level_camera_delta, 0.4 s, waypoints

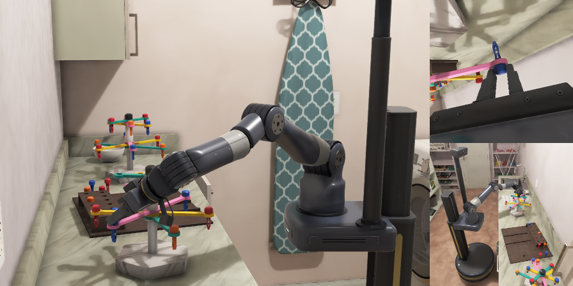R -241 457 1381, -71 62 32, -41 0 -91, 21. Base. Camera 633, 0 19 98, 100 0 0

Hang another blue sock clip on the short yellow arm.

R501500500500500500517 B500500500
